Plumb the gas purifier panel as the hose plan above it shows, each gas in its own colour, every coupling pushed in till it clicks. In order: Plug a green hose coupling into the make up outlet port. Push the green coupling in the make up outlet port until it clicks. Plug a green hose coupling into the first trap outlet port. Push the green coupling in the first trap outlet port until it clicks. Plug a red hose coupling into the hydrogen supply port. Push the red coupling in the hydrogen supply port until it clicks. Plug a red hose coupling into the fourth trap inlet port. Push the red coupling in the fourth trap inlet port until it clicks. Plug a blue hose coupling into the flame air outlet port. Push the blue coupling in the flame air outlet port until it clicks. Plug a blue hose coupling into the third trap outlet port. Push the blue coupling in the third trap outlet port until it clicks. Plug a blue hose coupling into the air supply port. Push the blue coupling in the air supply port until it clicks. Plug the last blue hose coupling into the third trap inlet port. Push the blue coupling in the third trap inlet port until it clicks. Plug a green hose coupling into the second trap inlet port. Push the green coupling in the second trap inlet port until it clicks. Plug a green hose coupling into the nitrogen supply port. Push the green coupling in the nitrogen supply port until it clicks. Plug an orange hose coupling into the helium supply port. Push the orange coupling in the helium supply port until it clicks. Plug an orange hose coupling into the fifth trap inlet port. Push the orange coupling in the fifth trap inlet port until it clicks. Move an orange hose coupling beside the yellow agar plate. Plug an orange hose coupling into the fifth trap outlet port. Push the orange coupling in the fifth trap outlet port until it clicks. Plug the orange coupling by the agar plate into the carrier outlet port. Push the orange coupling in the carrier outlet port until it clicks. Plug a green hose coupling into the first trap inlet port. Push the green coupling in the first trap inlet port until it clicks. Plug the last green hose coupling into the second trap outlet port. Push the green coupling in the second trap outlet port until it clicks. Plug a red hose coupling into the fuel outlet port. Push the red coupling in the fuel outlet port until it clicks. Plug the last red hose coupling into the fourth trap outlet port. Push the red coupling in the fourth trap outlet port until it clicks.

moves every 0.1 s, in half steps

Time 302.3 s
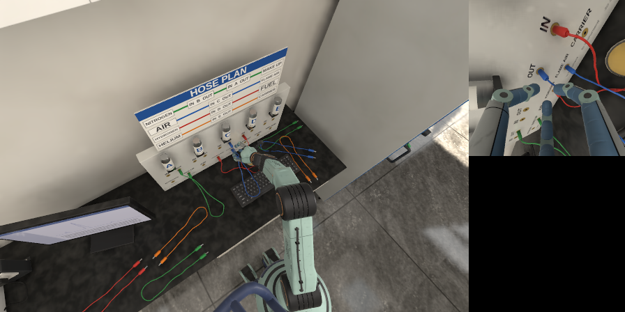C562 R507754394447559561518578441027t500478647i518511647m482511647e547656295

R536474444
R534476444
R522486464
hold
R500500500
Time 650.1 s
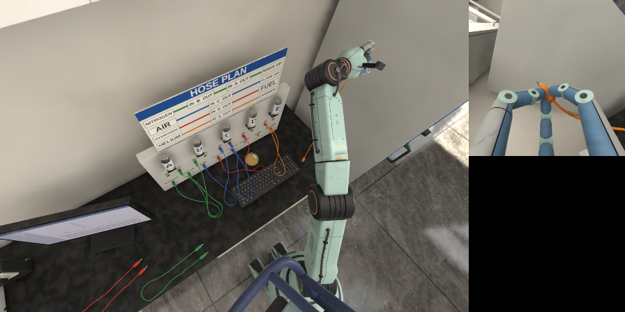C562 R609615408576518563483598491009t500489643i513505644m488505644e568647294

hold
R508500504500498498500
R520502508500494498500
R534504514498492498500
R542504520498490496500
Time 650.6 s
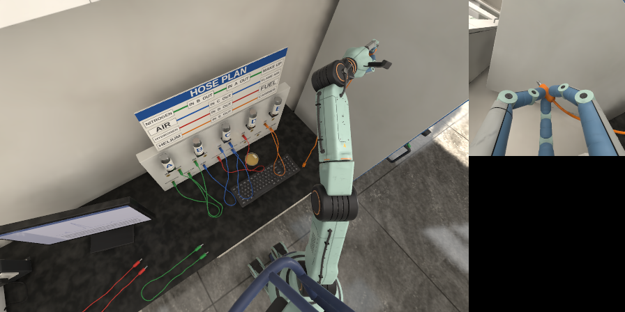C562 R614615410573518566485598490009t500489643i513505644m488505644e570646293

R546504524500488496500
R548504522502488496500
R548504520502488496500
R546504520502490496500
R546504522504490496500m516498492
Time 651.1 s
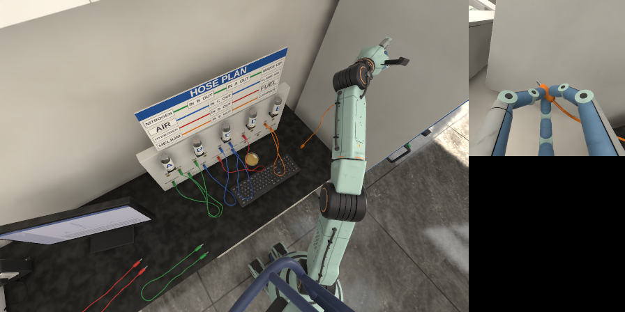C562 R627617417566514573490599490009t500489643i513505644m488505644e576646293

R546504524504490496500
R548504522504492496500i483498491
R546506522504492498500
R544510522504492498500
R544512522504492496500t500499500
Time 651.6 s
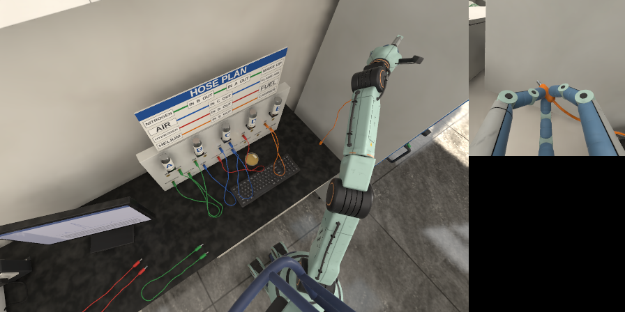C562 R639618423561509579494600493009t500489643i512505644m488505644e582649297

R540520522502492496500
R534528520500490498500
R512548514498486500500t500504498i488496494m511496494
R484566502494480502500
R456570488494476502500
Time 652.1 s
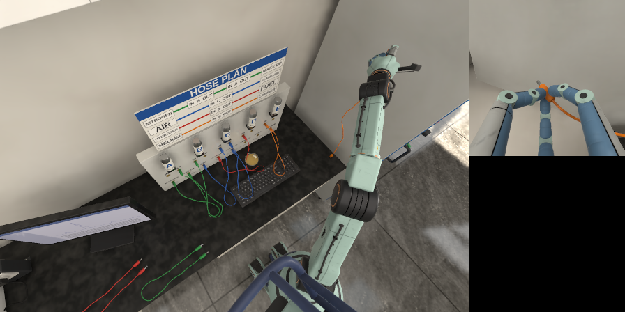C562 R642631427550511586496599490008t500490642i513504644m487504644e585647294

R436570478498472500500t500502499m512497494
R424570472504470498500
R420570470508470498500
R418572470508470500500
R418574470506472500500
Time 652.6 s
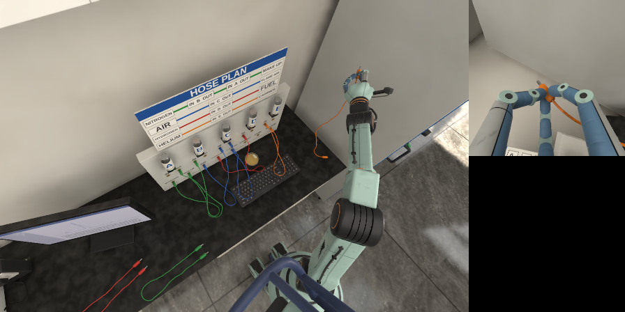C562 R621649419525505597500600495008t500490642i513504644m487504644e578638278

R420574472502474500500i487497494m513497494
R424572472498476502500
R426574472494478502500
R428574472490482502500i487497493
R428574474486484502500
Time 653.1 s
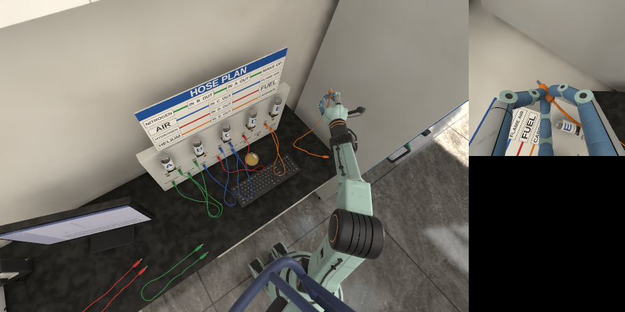C562 R602667412507507599500600493008t500490642i513504644m488504644e574636271

R430576476484486500500m513498493
R432578476484486500500
R432578476482486500500
R434580478482486500500t500501500
R436580478482486500500
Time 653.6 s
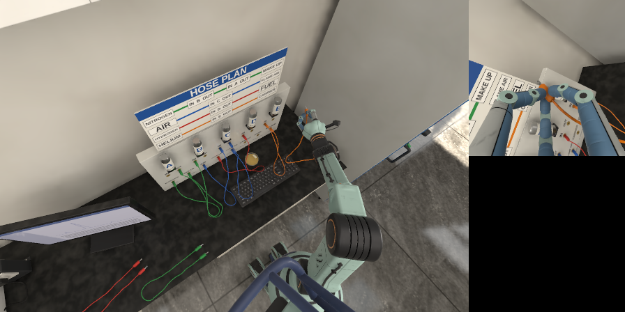C562 R581691405494524597502597476008t500490642i513504644m488504644e571635269

R436584480482486498500
R438584482484488498500i486498493
R440584486484488498500m514499494
R440586488482486498500
R442588488482486498500t500501499
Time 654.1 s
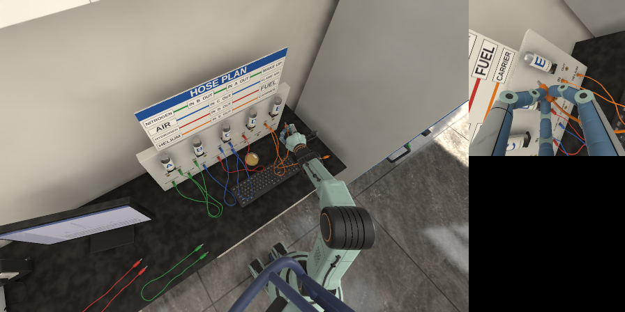C562 R564715401483539591507592462008t500490642i512504644m488505644e570637274

R444588490482486496500m514498493
R444590496484486496500i486498493
R446590500484486498500
R446590502484486496500
R448590506486486496500i486499493
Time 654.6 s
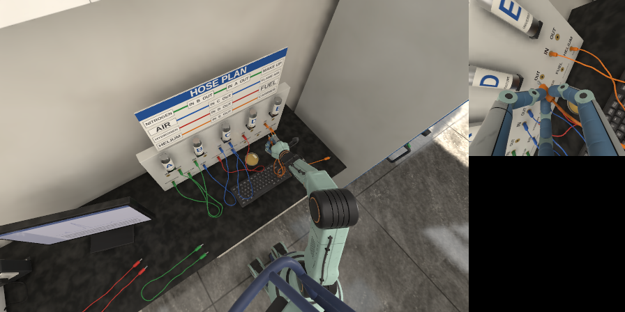C562 R549740400474553581516585450008t500490642i512504644m488505644e567643288

R450592512488486496500
R452592516488486496500
R454590522488486496500
R456590528490486496500
R458588534492484498500m515498493
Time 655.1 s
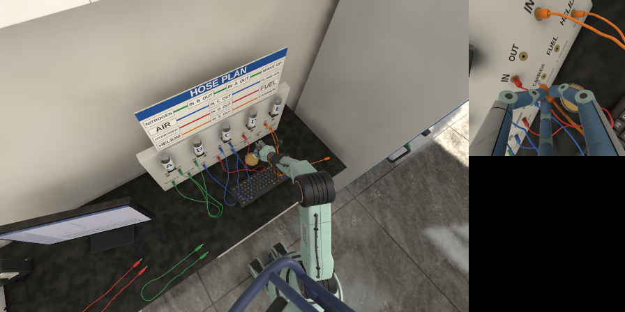C562 R536766406466562571527579444008t500491642i512505644m488505644e562657306

R458586540494484498500i485498493
R464576540496486498500t500500501
R470564538496488498500
R480544530498490498500
R488528520
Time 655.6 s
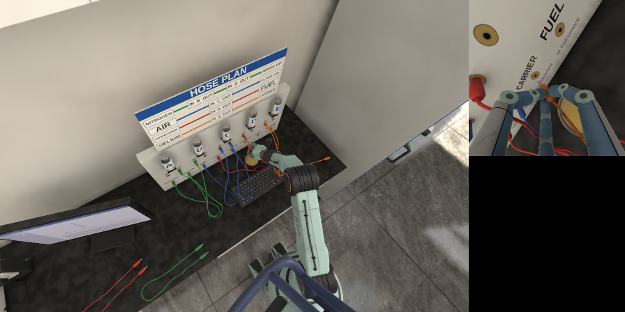C562 R527783416460565564535576445008t500490643i512505644m488505644e559675320

R494514510502498500500
R496506504
Rm515498492
hold
Rt500505498i486494493m514495493
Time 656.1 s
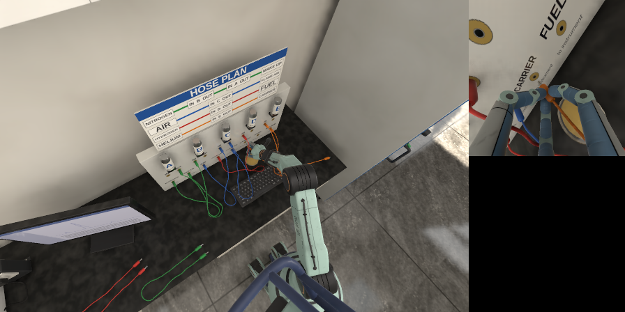C562 R527785417459565564535576445008t500490643i512505644m488505644e559677322

hold
hold
hold
Rt500501499
hold
Ri487498494m512497494
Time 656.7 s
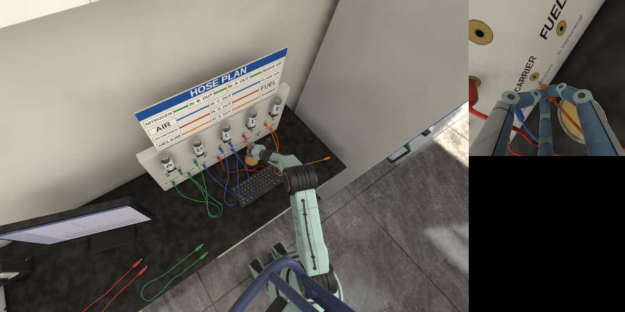C562 R527785417459565564535576445004t500493642i512502644m489503644e559677322

R512502504m512497495
R526506508498500500500i488498495m511497495
R538510512498502500500t500501500m511498495
R546514516498502498500t500500501
R548520516498502498500i489499495
